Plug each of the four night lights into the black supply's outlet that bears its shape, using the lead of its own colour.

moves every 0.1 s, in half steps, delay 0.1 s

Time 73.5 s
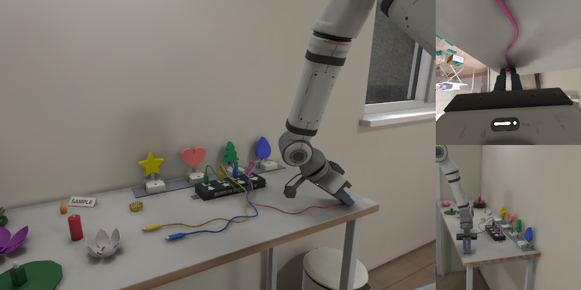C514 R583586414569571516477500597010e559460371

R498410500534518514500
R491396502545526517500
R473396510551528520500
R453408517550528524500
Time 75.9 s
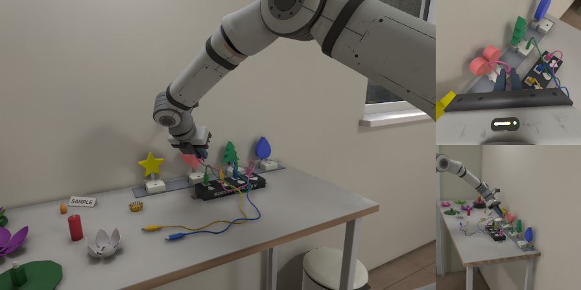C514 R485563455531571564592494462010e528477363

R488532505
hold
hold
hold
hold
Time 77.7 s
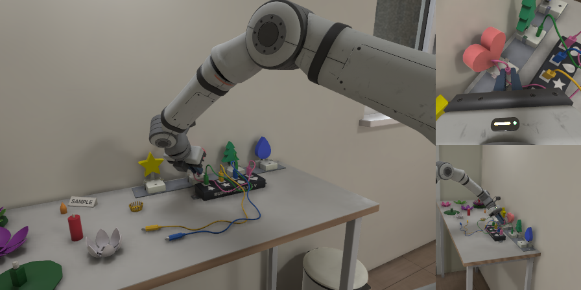C514 R481577458530570565590500457010e522488367

hold
R500510500
R500514498
R502518500
R502520500
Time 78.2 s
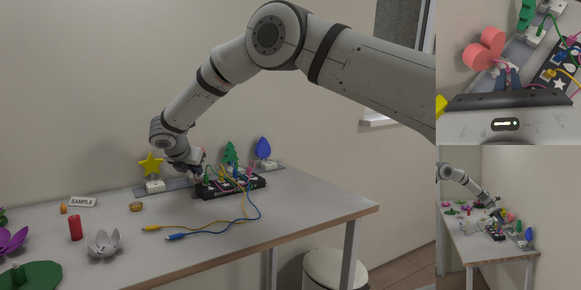C514 R481577457530569565590501457010e522488367

R502524500
R502528500496500501500
R502530500
R500532500
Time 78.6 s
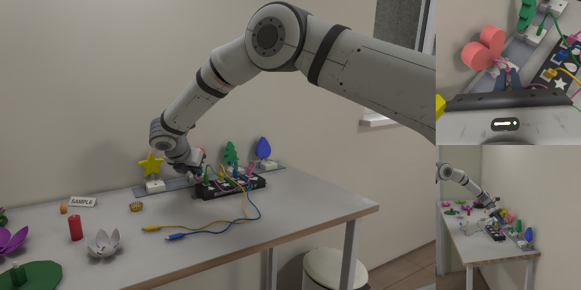C514 R481578457530569566591501458010e522489367

hold
hold
R500516498
R500508498
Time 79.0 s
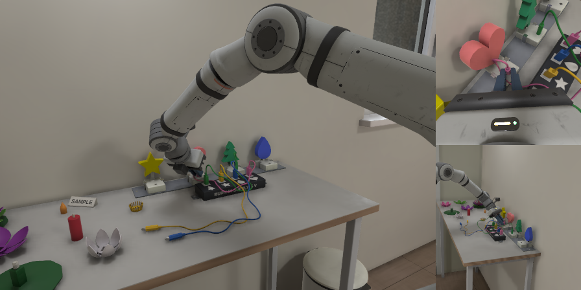C514 R481579457530569566590501457010e522490367

R500500498
R500496498
R500494498
hold
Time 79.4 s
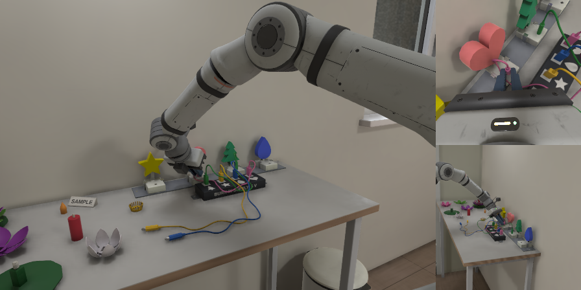C514 R481579458530571564591500458010e522489367

hold
R500496498500500500534
R500498498
hold
R499496496
R492480482500498500500
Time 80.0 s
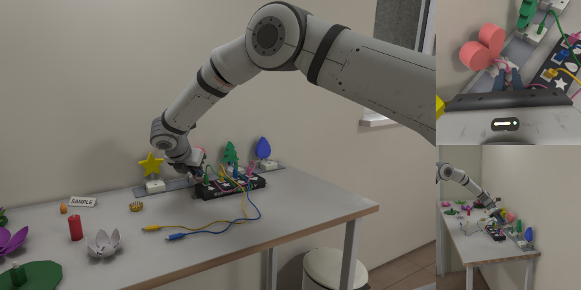C514 R481578457530571564591500458019e522489367

R483458467500496502500
R481424458490500516500
R481404458480508532500
R483406453469512542500
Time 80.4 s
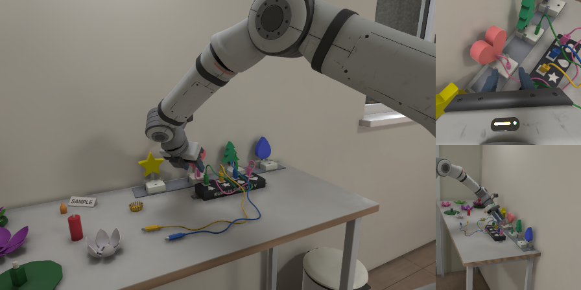C514 R478570452526573563591503459044e524481363

R478424439463510545500
R473452424456508545500
R471472413454508545500
R470490409453508542500
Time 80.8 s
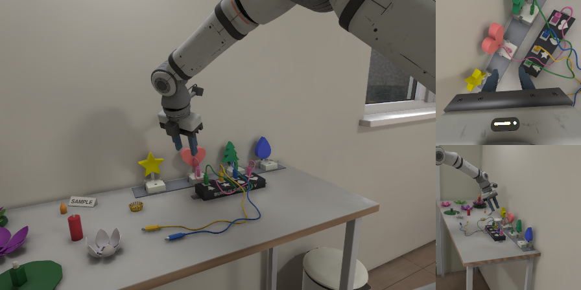C514 R474555442508589545585517450044e534466358

R470496411455508543500
R473500413455510543500
R473502413457512543500
R473506415457514541500
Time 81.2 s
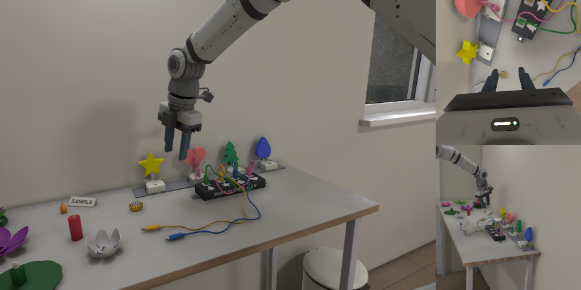C514 R468553421478597512574525437044e541458355

R473510417460516540500
R473514417461520536500
R473524417463522532500
R475540424464526528500
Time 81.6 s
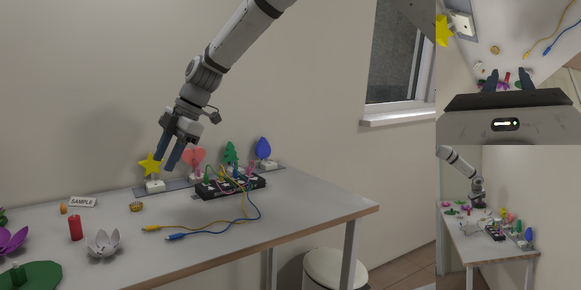C514 R462555404452587490558523422044e545455354

R479560435466528523500
R486586457467534517500
R493602478469538511500
R498590493476532507500
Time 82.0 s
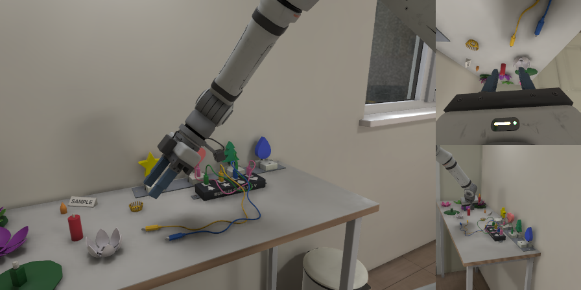C514 R458564391437576482541513410044e542457355

R500566500485522503500
R500534502
R500512500498504500500
hold
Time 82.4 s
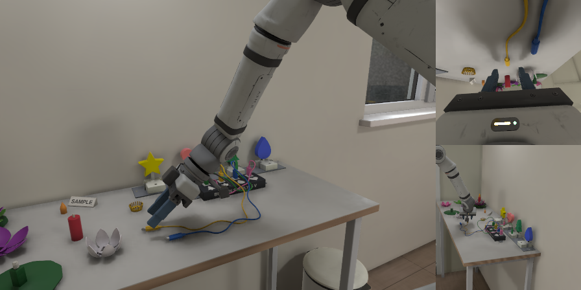C514 R458581390431571485522500402044e537465360

hold
hold
hold
R500502500500500500482
R500506500
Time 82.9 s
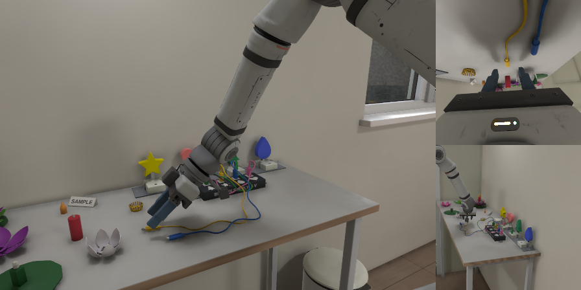C514 R458581390431571485521500402044e537465360

R498510500
R498510500
R500512500
R500512500
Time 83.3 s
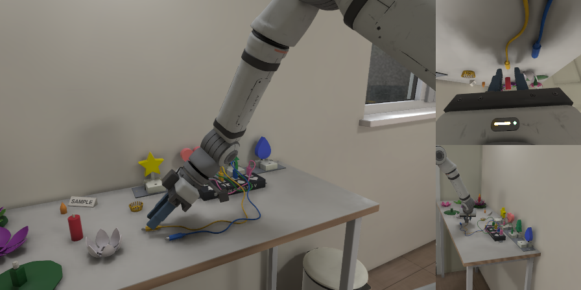C514 R457583390431571485521500402026e536466361

R500512500
R500512500
R500512500
R500510500
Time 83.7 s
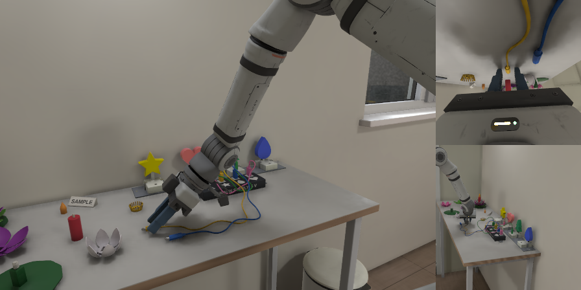C514 R457586390431571485521500402026e535468362

R500510500
R500500500
hold
hold
